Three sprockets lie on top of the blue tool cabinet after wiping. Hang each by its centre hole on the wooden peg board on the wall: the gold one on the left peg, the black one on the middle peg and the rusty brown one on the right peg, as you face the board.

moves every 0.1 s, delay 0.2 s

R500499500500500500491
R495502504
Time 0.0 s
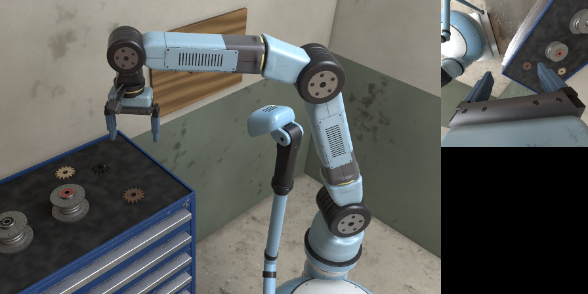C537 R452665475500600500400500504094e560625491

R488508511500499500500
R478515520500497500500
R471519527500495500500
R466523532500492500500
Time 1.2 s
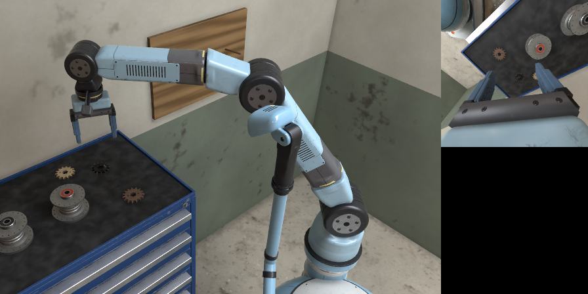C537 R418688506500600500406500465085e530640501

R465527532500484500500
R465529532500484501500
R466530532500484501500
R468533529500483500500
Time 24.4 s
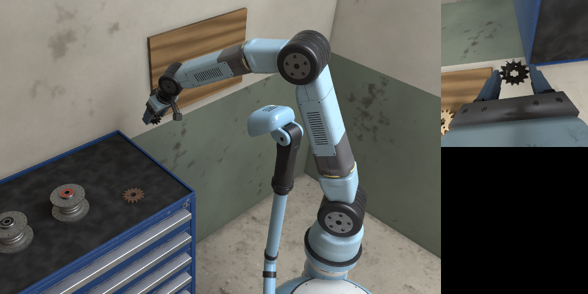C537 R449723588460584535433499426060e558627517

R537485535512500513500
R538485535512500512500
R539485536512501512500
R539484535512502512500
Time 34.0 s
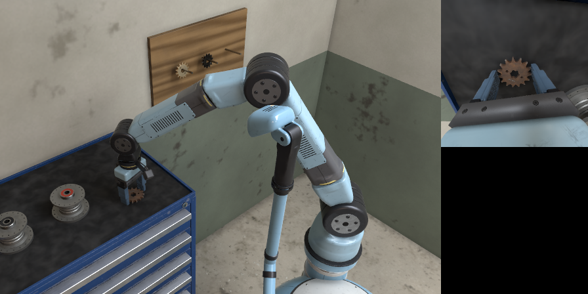C537 R438752516500600500446500416068e534638504

R502476502
R504471504
R505473506
R504481504
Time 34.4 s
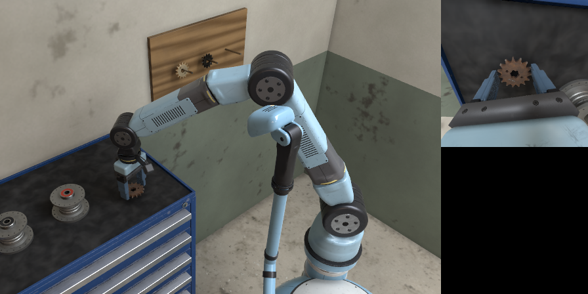C537 R439745516500600500446500416068e536636504

R502490502
hold
hold
hold
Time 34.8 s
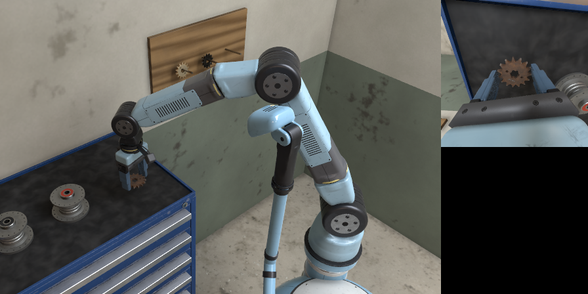C537 R440739518500600500446500416068e540634505

R503492510
R507486522501500501500
R510484536503501503500
R511486545505501504500
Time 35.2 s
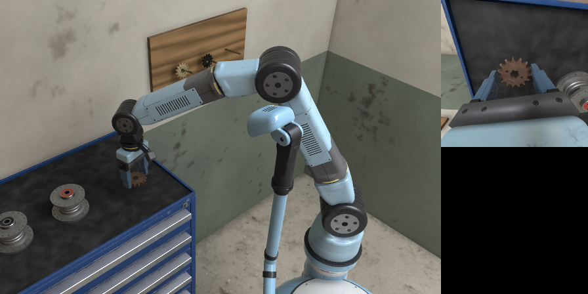C537 R441737521500600500446500416068e541633505

R511487552507502506500
R511489554509502508500e517492502
R512489554510502509500
R514489553511503509500
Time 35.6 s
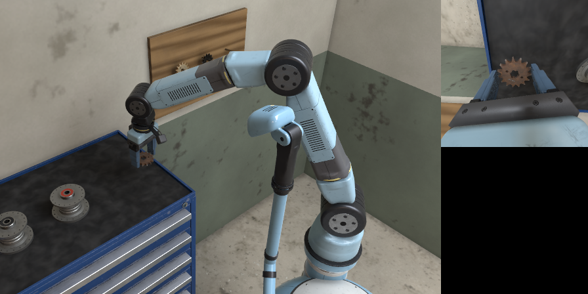C537 R445732541492599508444503417068e548630509

R516489553511503510500
R518489551511502510500
R522488551510503510500
R524488549510503510500
